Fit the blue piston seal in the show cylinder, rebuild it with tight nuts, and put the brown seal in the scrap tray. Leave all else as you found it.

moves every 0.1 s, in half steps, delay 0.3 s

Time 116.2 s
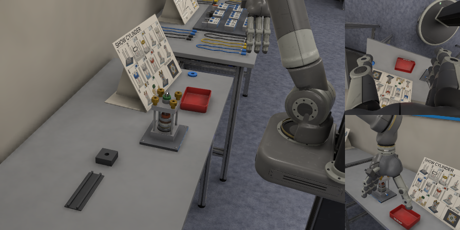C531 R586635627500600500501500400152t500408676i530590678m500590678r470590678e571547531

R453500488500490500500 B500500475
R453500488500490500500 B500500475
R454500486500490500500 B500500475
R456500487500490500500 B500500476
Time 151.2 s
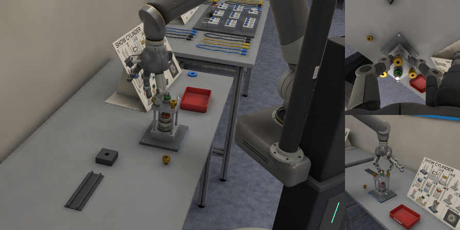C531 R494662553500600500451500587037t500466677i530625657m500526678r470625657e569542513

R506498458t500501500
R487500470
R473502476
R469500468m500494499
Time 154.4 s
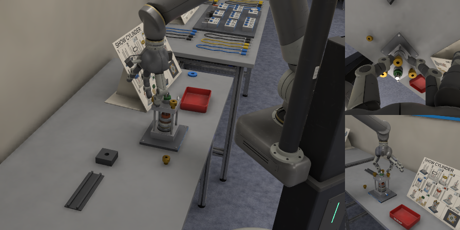C531 R495662553500600500451500587035t500467677i530625657m500525678r470625657e569543512

R505498455t500501500
R485500469
R471502475
R469502468t500499500
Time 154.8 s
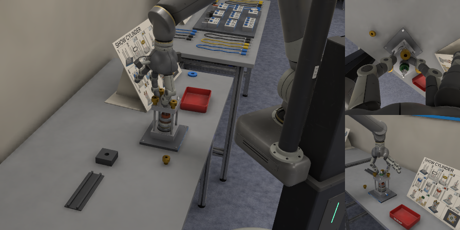C531 R499662548500600500451500587031t500473676i530625657m500527678r470625657e575540513

R480500461m500490498
R492500461m500488498
Rm500487497
R502500494m500490498
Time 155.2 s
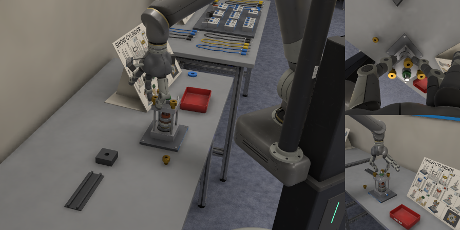C531 R493662542500600500451500587038t500473676i530625657m500534680r470625657e572542511

Rm500499500
R500500500m500503501
R495500509m500505501
R468500555
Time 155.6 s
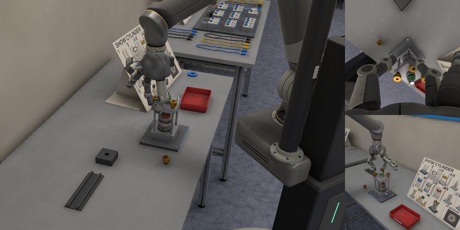C531 R493662539500600500451500587026t500472676i530625657m500521677r470625657e572542510

R446500593e426530506
R473502565
R515500512
R542496496
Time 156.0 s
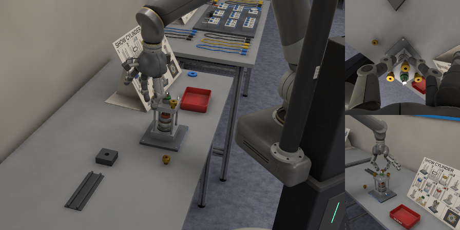C531 R485662552501600500451500587030t500472676i530625657m500526678r470625657e563545511

R551500512
R548500525
R538500520t500506499
R529500489t500508498
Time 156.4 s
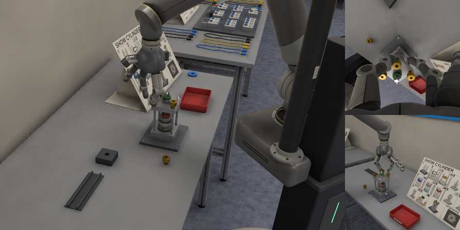C531 R492662551500600500451500587036t500467677i530625657m500526678r470625657e567543512

R523500459
R507498456t500502499
R487500470t500499500
R473500476
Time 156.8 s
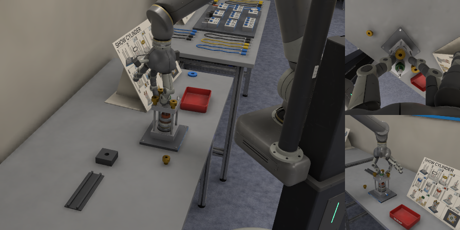C531 R499662550500600500451500587030t500473676i530625657m500526678r470625657e574541513

R469500468m500494499
R478500460m500490498
R485502469m500487497
R467500533m500487497
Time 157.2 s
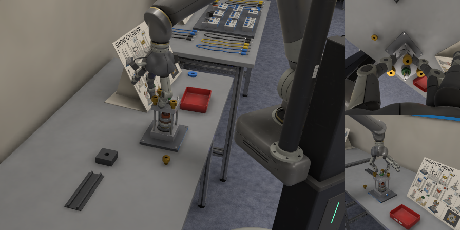C531 R494662544500600500452500588039t500472675i530625657m500535680r470625657e572541511

R447500590e428530507
R472502567m500501500
R515500512m500503501
R544496496m500504501
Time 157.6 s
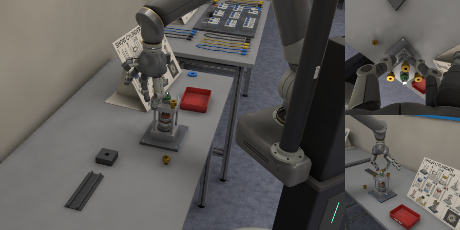C531 R487662550500600500451500587027t500472675i530625657m500522677r470625657e563545511

R549500511
R545500524t500503500
R537500521t500507499
R531500490t500509499
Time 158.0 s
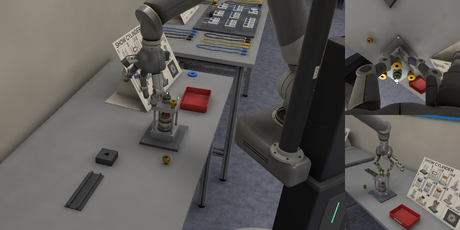C531 R493662552500600500451500587036t500466677i530625657m500525678r470625657e567543512

R525500460
R507498456t500501499
R485500469t500499500
R471502475
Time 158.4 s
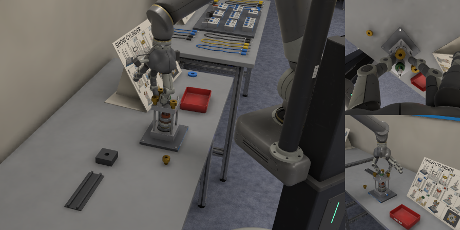C531 R499662550500600500451500587029t500473676i530625657m500526678r470625657e574540513

R469500468m500494499
R480500461m500490498
R487500470m500487498
R468500531m500486497
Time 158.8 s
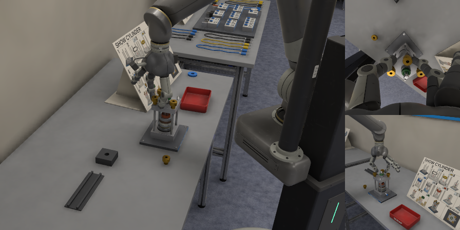C531 R494662544500600500452500588039t500473676i530625657m500535680r470625657e572541511

R448500588m500490498e428530505
R471502566m500501500
R515502512m500504501
R544496496
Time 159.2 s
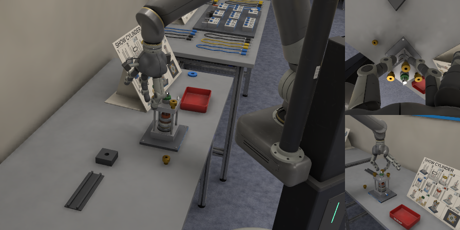C531 R487662550500600500451500587026t500473676i530625657m500521677r470625657e564545511

R549500513t500499500
R544502526
R537500521t500506498m500501500
R531498490t500508498
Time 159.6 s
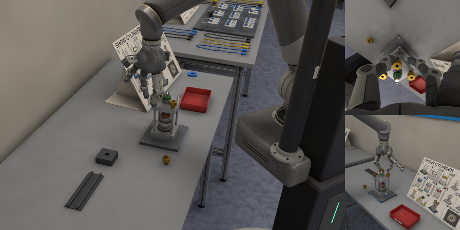C531 R492662551500600500451500587035t500467677i530625657m500525678r470625657e567543512

R525500460t500506498
R507500456t500502500
R485500469
R471500475t500499501
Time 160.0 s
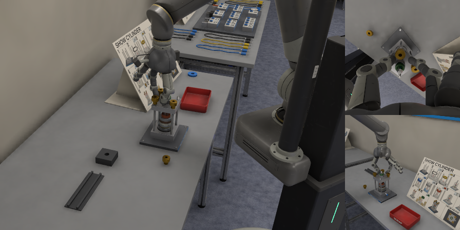C531 R499662550500600500451500587030t500472675i530625657m500525678r470625657e574540513

R469500468m500494499
R480500461m500490498
R492500461m500488498
R500500477m500487497
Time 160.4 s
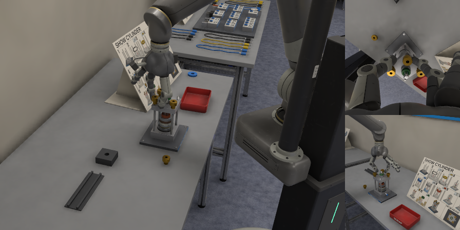C531 R494662544500600500452500588039t500472676i530625657m500534680r470625657e572541511

Rm500490498
Rm500499500
Rm500504501
R498500506
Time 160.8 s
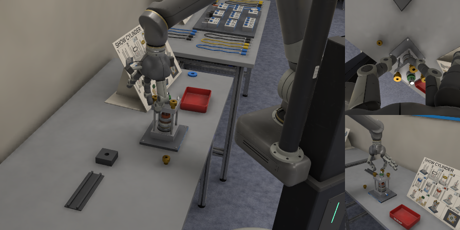C531 R493662539500600500451500587026t500472676i530625657m500521677r470625657e572541510

R478500543
R465500577e446522502
R481502559
R512500521
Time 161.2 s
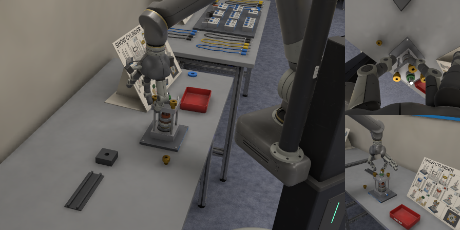C531 R491662543500600500451500587030t500472676i530625657m500525678r470625657e569542510

R531498509
R535500516t500502499
R534500518
R530498512t500505498
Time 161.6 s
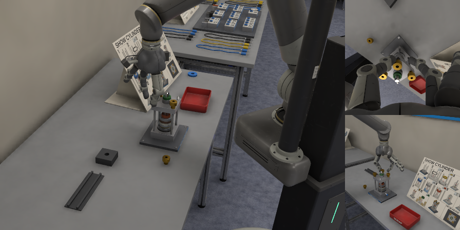C531 R491662550500600500451500587033t500469677i530625657m500525678r470625657e567543511

R526500492t500506498
R519500471t500503499
R500500468t500501500
R486500474t500499501
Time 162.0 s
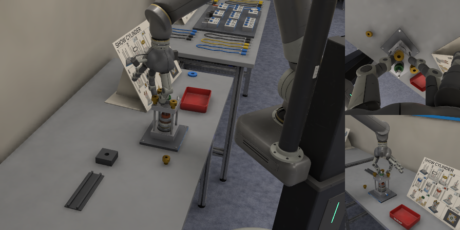C531 R497662552500600500451500587030t500472675i530625657m500525678r470625657e572541513

R478500479
R476500479
R478500478m500493498
R483500481m500491498
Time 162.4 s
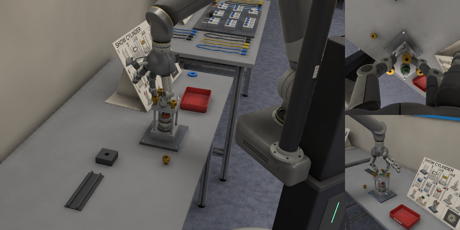C531 R496662547500600500452500587036t500472676i530625657m500531679r470625657e573541512

R490500505500508500500m500491498
R496498528500522500500m500492499
R507498528497556501500m500495499
R517498519499588502500e503500486
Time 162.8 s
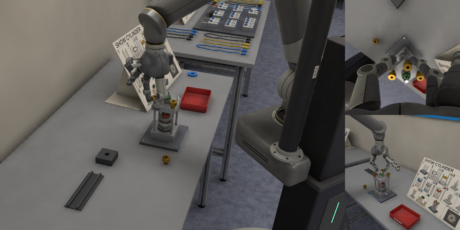C531 R492662544500600501453500588031t500472676i530625657m500526678r470625657e570542511

R514496507500602500500m500502500e500502477
R504498499500602500500t500501500m500499500e494506475
R500500500500574500500t500505500m500501501
R500500500500532500500
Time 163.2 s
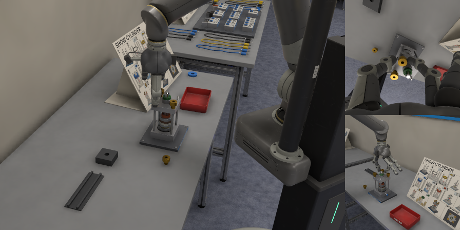C531 R494661549500600499521501598028t500472676i530625657m500523678r470625657e569543508

Rt500505500m500501500
R499500502500500500500t500505500
Rt500505500
Rt500502499i500499501m500497499r500499501
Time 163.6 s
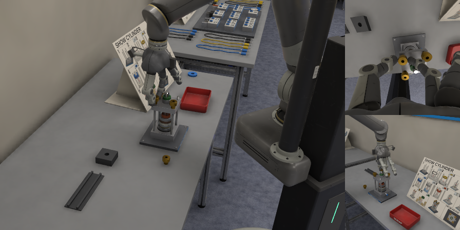C531 R494662549500600500544501590024t500477676i530625657m500524678r470625657e568543506

Rt500504498i500496504m500492498r500496504
Rt500508497i500493506m500486496r500493506
Rt500509496i500493506m500486495r500493506
Rt500510496i500492506r500492506
Rt500507498i500492506m500492498r500492506
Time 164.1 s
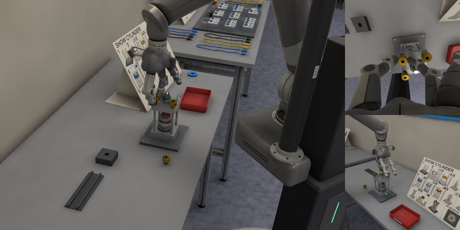C531 R494662549500600500543501590020t500478676i530622660m500521677r470622660e568544506

Rt500505499i500492506m500496499r500492506
Ri500492505r500492505
Rm500495499r500495503
hold
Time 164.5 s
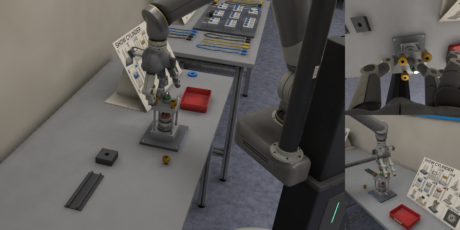C531 R494662549500600500543500590020t500478676i530612667m500521678r470612667e568544506

R502500501500474500500t500505498i500496502r500497502
R502500501500432500500
R500500500500408500500i500496502m500494498r500497502
R500500500500402500500t500506498i500495502m500492497r500497501
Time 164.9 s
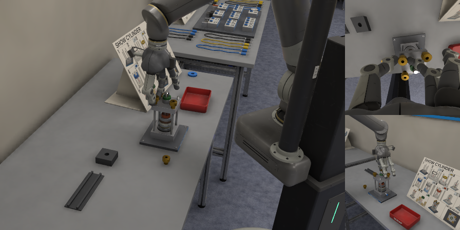C531 R494662549500600500536500593021t500478676i530606671m500522678r470607671e569543506

R500500500502400501500t500507498i500494503m500490497r500497501
R500500500500400500500t500508497i500495503m500489496r500496502
R500498500500402500500t500509497i500496502m500488496r500494503e502498511
R499500502500402500500t500510496m500486495r500494503
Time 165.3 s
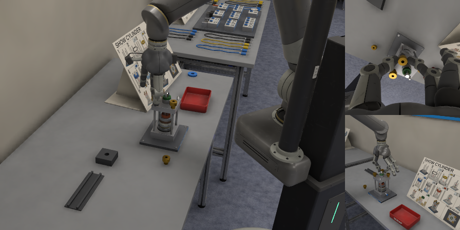C531 R494662549500600500455500589020t500478676i530599674m500521678r470602673e571542512

R500500500500400500500i500498501
R500500500500402500500t500509497i500499501r500497501
R500498500500428500500
R500498500500468500500
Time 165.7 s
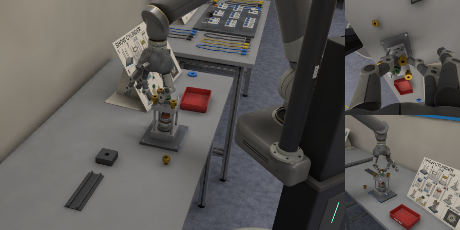C531 R494662549500600500409500541019t500479675i530596676m500521678r470596676e572541515

hold
Rt500507498i500499500m500488496
R500500500t500504499m500494498
R500490500i500503498r500503499
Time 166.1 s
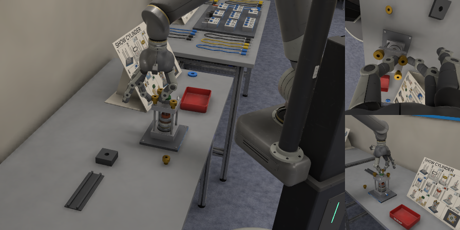C531 R494661549500600500400500509019t500479675i530595676m500521678r470594676e572541517

R500472500i500505497r500505498
R484464498i500506497m500494498r500506497
R459470496i500505498
R429490492
